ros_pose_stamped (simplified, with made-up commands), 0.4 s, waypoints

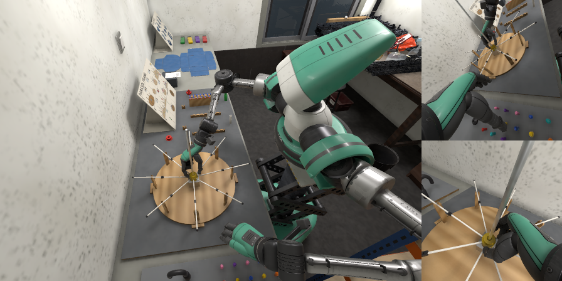R 516 16 95, -7 41 -91, 99 15 -2, 23, tips 15 21 124, 15 73 126, 6 43 74, -10 40 66, -21 39 59. L 379 349 176, 0 1 -100, -57 82 1, 96, tips 15 12 123, 21 -106 124, 4 -106 125, -12 -107 122, -28 -104 102. Base. Camera 494 516 826, -8 -68 -73, -99 14 -2
right_pose: {position: {x: 0.5162, y: 0.0157, z: 0.0946}, orientation: {x: -0.640, y: -0.739, z: -0.132, w: 0.165}}
right_gripper: {position: 0.0225}
right_thumb: {thumb_x: 0.0147, thumb_y: 0.0209, thumb_z: 0.1243}
right_index: {index_x: 0.0147, index_y: 0.0733, index_z: 0.1258}
right_middle: {middle_x: 0.0064, middle_y: 0.0434, middle_z: 0.0739}
right_ring: {ring_x: -0.0096, ring_y: 0.0402, ring_z: 0.0658}
right_little: {little_x: -0.0213, little_y: 0.0392, little_z: 0.0593}
left_pose: {position: {x: 0.3787, y: 0.3489, z: 0.1763}, orientation: {x: -0.299, y: 0.954, z: 0.003, w: 0.001}}
left_gripper: {position: 0.0960}
left_thumb: {thumb_x: 0.0151, thumb_y: 0.0120, thumb_z: 0.1231}
left_index: {index_x: 0.0211, index_y: -0.1057, index_z: 0.1242}
left_middle: {middle_x: 0.0040, middle_y: -0.1062, middle_z: 0.1253}
left_ring: {ring_x: -0.0125, ring_y: -0.1069, ring_z: 0.1216}
left_little: {little_x: -0.0281, little_y: -0.1044, little_z: 0.1022}
base: {forward: 0.0000, left: 0.0000, turn_left: 0.000}

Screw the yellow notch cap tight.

right_pose: {position: {x: 0.5199, y: 0.0161, z: 0.0960}, orientation: {x: -0.392, y: -0.894, z: -0.082, w: 0.201}}
right_gripper: {position: 0.0226}
right_thumb: {thumb_x: 0.0148, thumb_y: 0.0212, thumb_z: 0.1244}
right_index: {index_x: 0.0144, index_y: 0.0735, index_z: 0.1258}
right_middle: {middle_x: 0.0063, middle_y: 0.0440, middle_z: 0.0739}
right_ring: {ring_x: -0.0097, ring_y: 0.0401, ring_z: 0.0657}
right_little: {little_x: -0.0211, little_y: 0.0393, little_z: 0.0593}
left_pose: {position: {x: 0.3788, y: 0.3492, z: 0.1766}, orientation: {x: -0.298, y: 0.954, z: 0.003, w: 0.001}}
